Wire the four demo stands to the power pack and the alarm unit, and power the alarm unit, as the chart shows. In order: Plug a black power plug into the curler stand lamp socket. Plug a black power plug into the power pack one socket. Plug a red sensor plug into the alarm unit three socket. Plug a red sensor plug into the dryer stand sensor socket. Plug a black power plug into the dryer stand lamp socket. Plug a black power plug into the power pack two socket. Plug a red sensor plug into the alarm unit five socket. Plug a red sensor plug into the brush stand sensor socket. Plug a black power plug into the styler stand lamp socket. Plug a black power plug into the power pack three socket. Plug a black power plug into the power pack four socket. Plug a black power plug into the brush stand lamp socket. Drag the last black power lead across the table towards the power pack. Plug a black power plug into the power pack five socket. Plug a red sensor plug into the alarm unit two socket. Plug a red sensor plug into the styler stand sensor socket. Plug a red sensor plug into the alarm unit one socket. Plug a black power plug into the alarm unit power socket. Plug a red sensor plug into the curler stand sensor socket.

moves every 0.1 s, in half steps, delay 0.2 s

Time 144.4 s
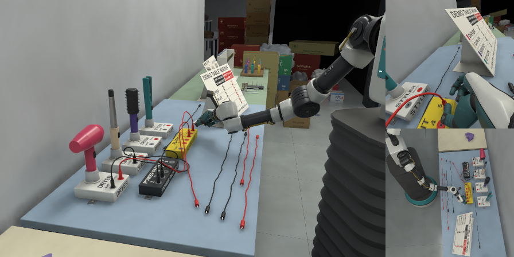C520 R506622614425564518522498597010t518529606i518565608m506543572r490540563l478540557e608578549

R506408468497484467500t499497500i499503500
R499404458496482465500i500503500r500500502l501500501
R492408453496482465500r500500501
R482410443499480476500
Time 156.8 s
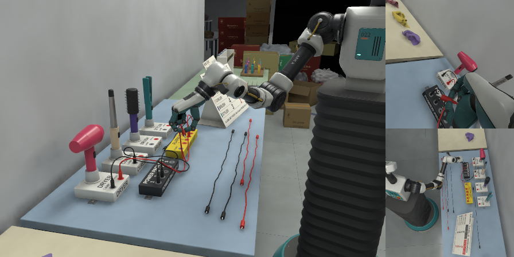C520 R492590503487599496405486471000t518535606i519556608m506545563r490543556l478542551e578576560

R469462594529490515500
R467472595530488517500
R467478598532488516500
R467486598531488514500
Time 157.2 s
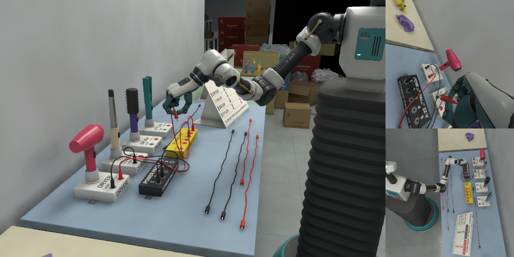C520 R483581526473595518410483459001t518535607i519556608m506545563r490543556l478542551e570573578

R467494598531488514500
R466504601532488516500
R468514600529490515500
R468522597528490514500
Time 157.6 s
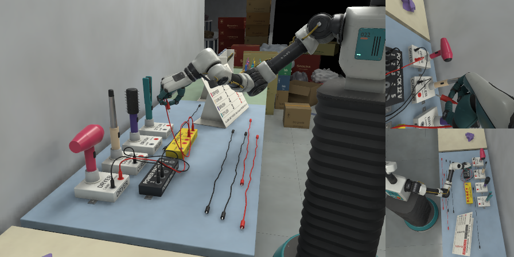C520 R475580547461585536416484447001t518535607i519556608m506545563r490543556l478542551e566566598

R469532594528490514500
R469542591528488514500
R470552590526490515500
R473560581526490515500
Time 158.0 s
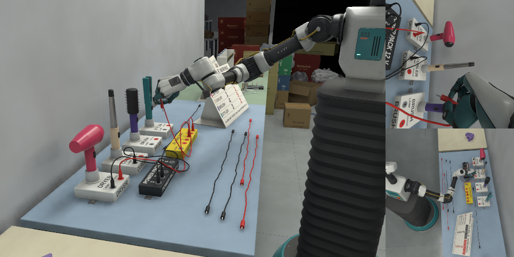C520 R467587568450572549422488438001t518535607i519556608m506545563r490543556l478542551e566556617

R476572574525490513500
R480582563524490512500t501508496i502492495
R483588550521492511500t501510495i502491494
R491586534518494511500t501511494i502489493
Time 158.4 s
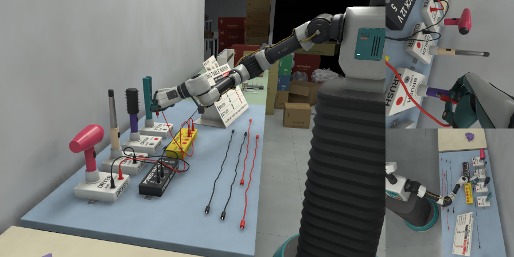C520 R462599582441559556427492432001t518535607i519556608m506545563r490543556l478542551e569557621

R497576520516494508500t501513493i502488492
R500560507511494504500t501512494i501489493
R502544503t501507496i498492495
R503526500501500502500
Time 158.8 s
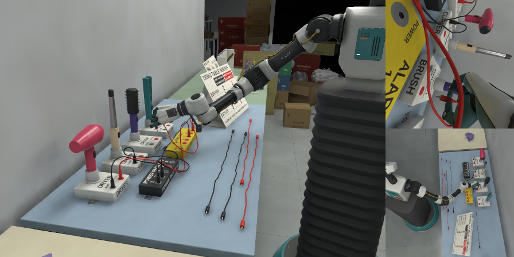C520 R459618589435547560431497428001t518535607i521556608m506545563r490543556l478542551e575570612

R502510499
Ri502493496
hold
hold
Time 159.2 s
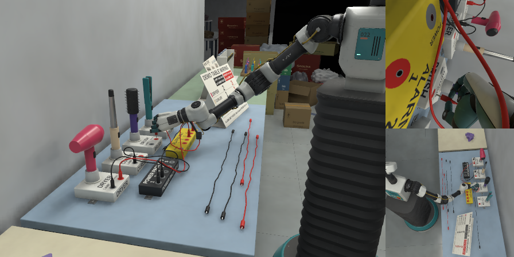C520 R459622590435546560431497428001t518535606i519556608m506545563r490543556l478542551e575572609

hold
hold
R503494498
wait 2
R502494499
